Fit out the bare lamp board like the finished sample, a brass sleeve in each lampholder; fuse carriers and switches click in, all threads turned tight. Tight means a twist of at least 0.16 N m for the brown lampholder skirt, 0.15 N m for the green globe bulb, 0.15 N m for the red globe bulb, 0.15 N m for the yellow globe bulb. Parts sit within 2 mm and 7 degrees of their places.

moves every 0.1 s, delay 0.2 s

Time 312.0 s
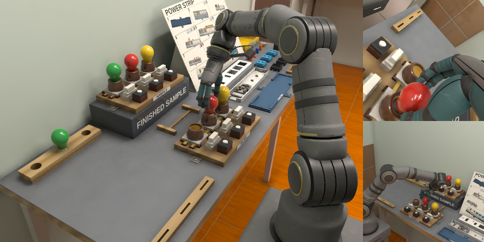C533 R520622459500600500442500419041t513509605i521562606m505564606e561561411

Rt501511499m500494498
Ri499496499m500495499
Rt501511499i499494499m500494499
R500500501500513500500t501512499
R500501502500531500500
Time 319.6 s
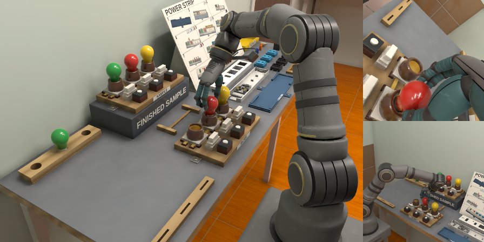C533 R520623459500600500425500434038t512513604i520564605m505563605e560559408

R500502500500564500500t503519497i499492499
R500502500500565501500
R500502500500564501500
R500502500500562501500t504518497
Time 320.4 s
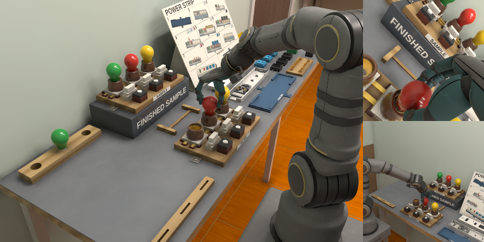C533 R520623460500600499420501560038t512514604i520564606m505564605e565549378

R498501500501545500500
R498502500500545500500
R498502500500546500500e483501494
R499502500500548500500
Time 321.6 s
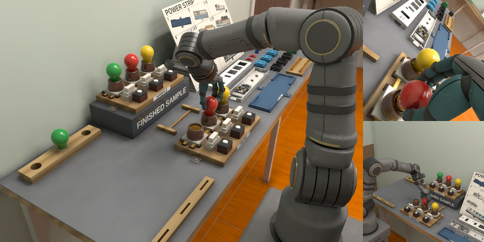C533 R520623459498600500572501569038t513514604i520564605m505564605e563551391

R500502501500548498500t502514498i500493499m500494499e484524538
R500502501500535499500t501505500i500497500m500498500
R500502501500523499500t500499500i500501500m500501500
R500501501500513500500m500501500e493505505
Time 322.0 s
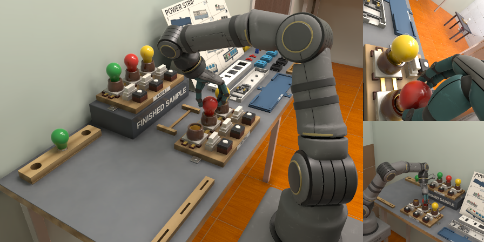C533 R520623459500600500599500515038t513513605i520564605m505563606e558559408

R500501501499505500500t501499500i499502500m500502500
R500500500499495500500t501498500i500503500m500502500
R500499500500485500500t501496500i500505500m500506500
R500499501500468500500t500494500i500506500m500507500
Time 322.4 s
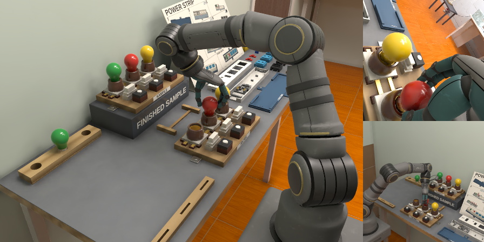C533 R520624460500600500600500500042t512511605i519566605m505566606e556562411

R500498501500451500500t500497500i500504500
R499498500500439500500m501502500
R500498500500434500500
R500499499501432500500
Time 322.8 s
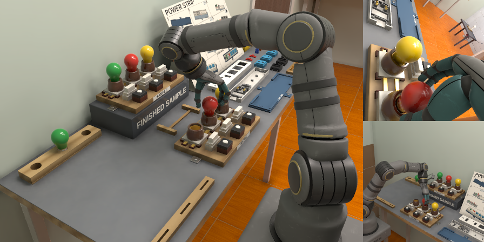C533 R520624460499600500593501536053t513506605i519572605m505572606e558558406

R500500499500432499500
R500500499500432500500
R499499500501434500500
R500497502502438501500
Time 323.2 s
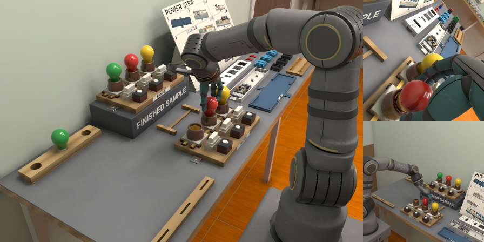C533 R520624459500600499544501590053t513506605i519572605m506572606e562550384

R500495503503443502500
R500496504502447502500
R500497503501449501500
R499499503501448501500
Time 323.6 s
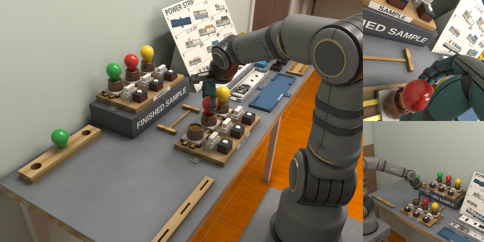C533 R520623459500600499477501597053t513506605i519572605m506572606e561549369

R499500502501445500500
R499500502501439501500
R499499501501435501500
R499499501501432501500
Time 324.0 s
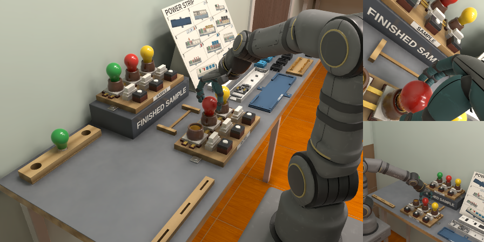C533 R520623459501600499428501569053t513506605i519572605m506572606e565549374

R499499501500431501500
R499500500500431501500
R500501500499431501500e492520557
R501501500499431500500
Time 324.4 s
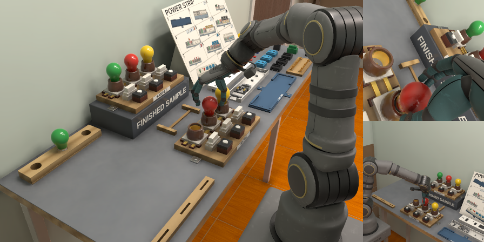C533 R520623460501600501400501503053t513506605i519572605m506572606e563550387

R501501500499437500500t500505500i501496500m500495500
R501501501500448500500
R500501500500464500500t500505500i500495500m500495500
Rt500504500i500495500m500494500
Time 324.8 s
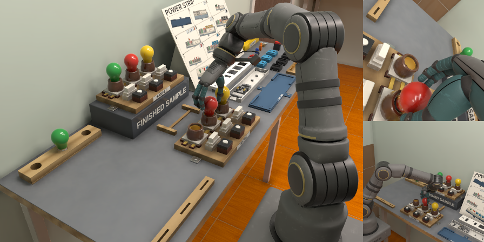C533 R520623459500600500424500435049t513509605i520570605m506570606e560557405

Rt500504500i500495500m500494500
Rt499500500i500495500m500494500
Rt500499500i500497500m500500499
R500500501t500506499m500496498
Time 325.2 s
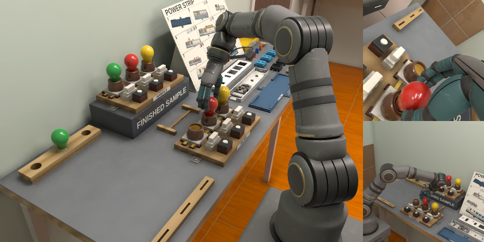C533 R520623459500600500442500419040t513512605i520565606m506565606e558560410

Rt501514498i499496499m500494498
Rt501519497i499493499m500491498
Rt501517497
Rt501517497i499491498m500490497
R500500500500503500500t501518496i499490498m499489497
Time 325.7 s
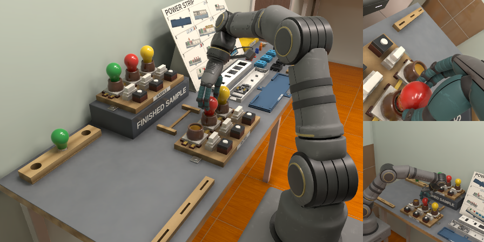C533 R520623459500600500442500419038t513513604i520564606m506564605e558561410

R500500500500518500500t501519496
R499501501500535500500
R499501501500549500500
R499501501500556501500
R500501501500559501500
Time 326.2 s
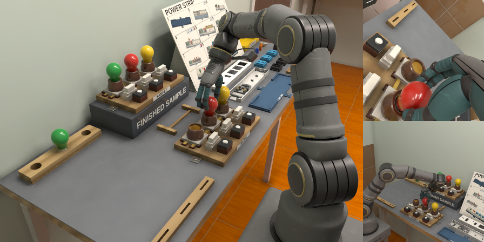C533 R520623459500600501435500424037t513514604i520563605m505564605e559559408

R500501501499559501500
R500501501499559500500
R500501501500559500500
R500501501500558500500
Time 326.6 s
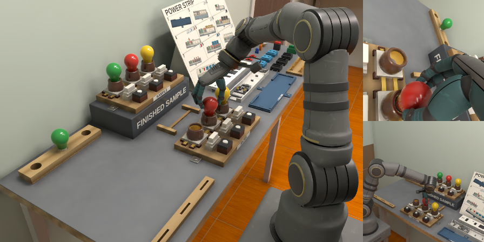C533 R520623460500600500401500483037t513513604i520563605m505563605e563552395

R500501501501557501500
R500501501500553501500
R500501501500549500500
R500501501500546500500
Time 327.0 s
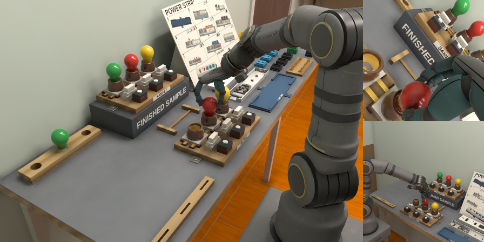C533 R520624460500600500411501546037t513513604i520563605m505563605e565549380

R499501501501544500500
R499501501501543500500
R499501501500544500500
R499502500500545500500
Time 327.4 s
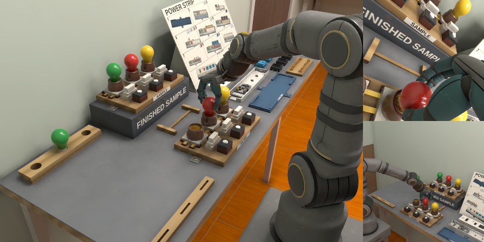C533 R520624460500600499447501585037t513514604i520563605m505563605e565549372

R500502501500548499500
R500502501500552499500
R500501501501556499500
R500501501501558499500
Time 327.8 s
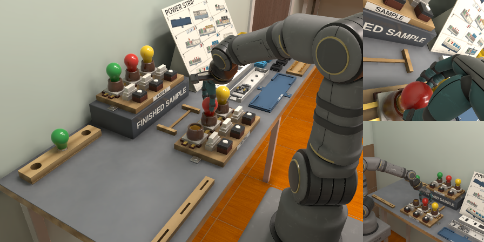C533 R520624460499600499487501599037t512514604i520563605m505564605e562549371

R500501501501558499500e502509564
R500501501501551499500
R500501501500542499500
R500501501500527499500
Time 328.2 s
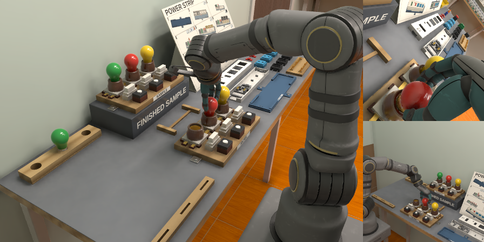C533 R520624460499600500552501585037t512514604i520563605m505564605e561550384

hold
hold
hold
hold
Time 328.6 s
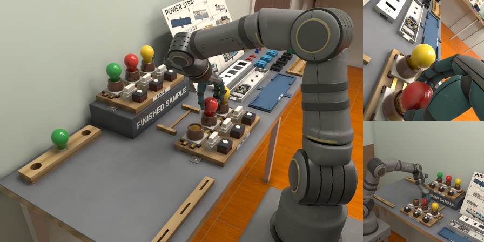C533 R520624460499600501579500561037t511514604i520563605m505564605e561553396

R501501500499514500500
R501501499499528500500
R501501499499537499500t505519496i498490498m500489497
R501501499499538499500
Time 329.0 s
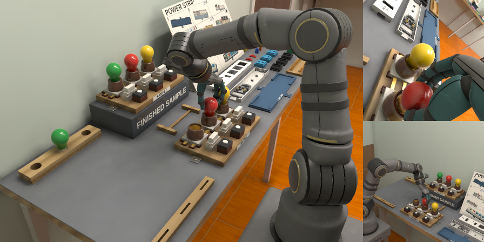C533 R520624460499600501581500558037t511514604i521563605m505564605e560553397

R500501499499533499500
R500501499499526499500e493514521
R500501499499517499500t508519496
hold
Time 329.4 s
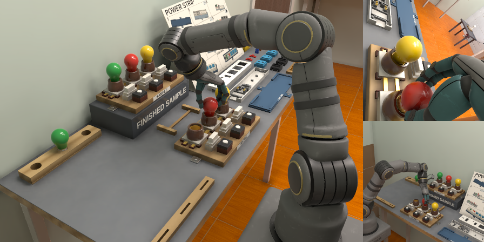C533 R520624460499600501597501523037t510514604i521563605m506564605e557558406

R500501499499505500500
Rt512520496i497490498
hold
hold
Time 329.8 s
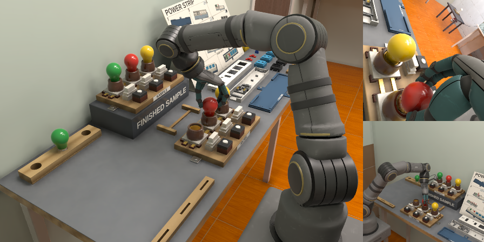C533 R520624460500600501599500510037t508514604i521563605m506564605e556560409

R500500500t506510499i499494499m500494499
R500499500t499500500i501500500m500501500
Rt499499500i501500500m500502500
Rt499499500i500501500m500502500
Rt500498500i500502500m500502500
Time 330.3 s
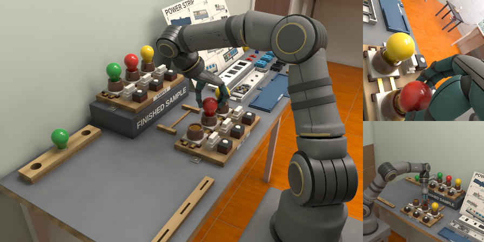C533 R520624459500600501600500509039t508512604i521564605m506565605e556560409

R500499501500499500500t500498500i499503500m500503500
R500499501500492500500t502494500i499507500m500506500
R500499501500482500500t503495500
R500499500500465500500t504497500
R500500500500449500500
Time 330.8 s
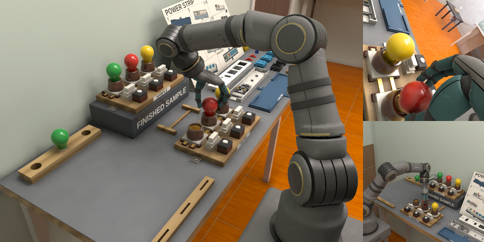C533 R520624459500600500600500509044t508510604i521567605m506568605e556560409

R500499500500437500500
R500499499500432499500
R500500499500431499500
R500501499500431499500
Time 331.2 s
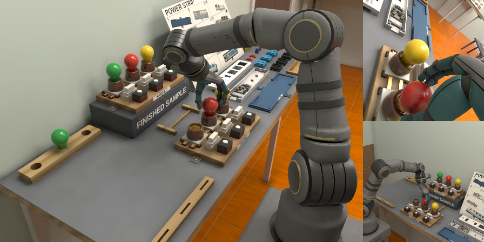C533 R520624460499600500584501554053t512507604i520572605m506572605e560554398

R501500500501434500500t501500500
R501498501501437501500
R501497502502441502500
R500496503502445502500
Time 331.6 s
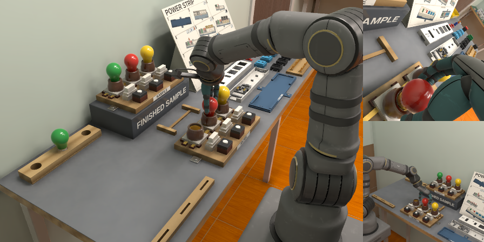C533 R520624459501600498523502597053t512507604i520572605m506572605e561549375

R500497503502448502500
R500499503501448501500
R500500502501447501500
R499500502501443500500
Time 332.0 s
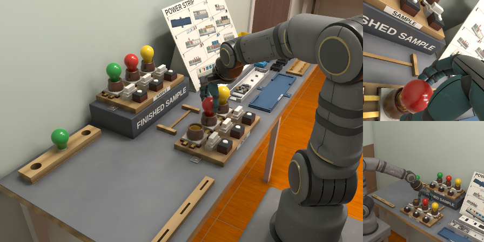C533 R520624459500600499461501592053t513507604i520572605m506572605e564549370

R499499502501438501500
R499499502501438501500
R499499502500446501500
R499497501500459501500
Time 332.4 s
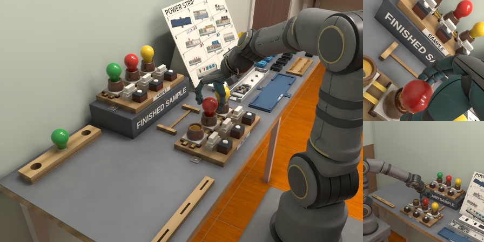C533 R521624459501600500416501554053t513507604i520572605m506572605e565549378

R499491501500476501500
R499484500
R498477499
R491474497500501500500t500498500i500502500m500502500
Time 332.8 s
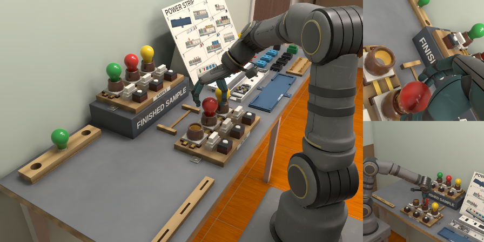C533 R520623459500600500400500506053t513507604i520572605m506572605e563550389

R476476493500505500500
R460480489500509500500
R444486484500513500500
R435491481500515500500
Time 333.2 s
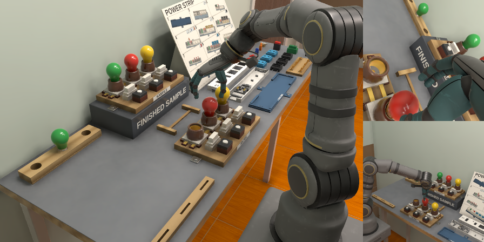C533 R518615459500600500400500505055t513505604i520573605m506573605e563550387

R429495479500516500500
R427499479500517500500
R427501479500517501500
R427503478500517501500
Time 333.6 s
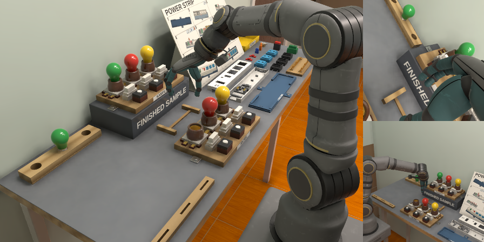C533 R499612453501600500402500520056t513505604i520574605m506574605e562550384

R427503478500516501500
R426505478500516501500
R426506479501517501500
R427508479501517501500
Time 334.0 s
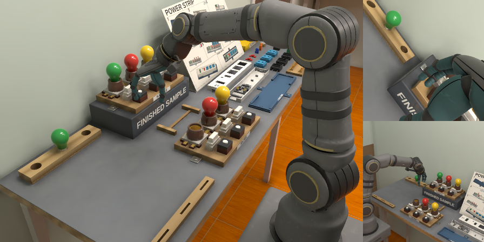C533 R479612447501600500406501535056t513505604i520574605m506574605e556551386

R427509479501517501500
R428510479501517501500
R428511479501517501500
R432512480501516501500
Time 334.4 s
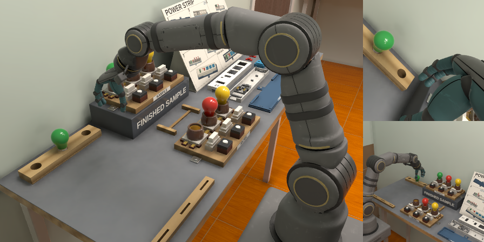C533 R456614440501600500414501552056t513505604i520574605m506574605e543555390

R440513483501514501500
R452513486501511500500
R467512491501508500500
R479509494
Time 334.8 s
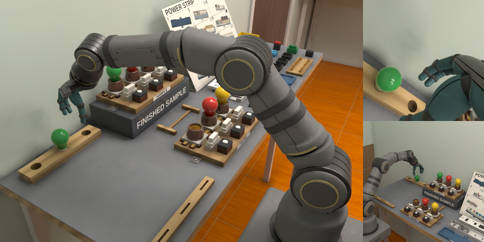C533 R431618433500600500426500568056t513505604i520574605m506574605e525566390

hold
hold
hold
hold
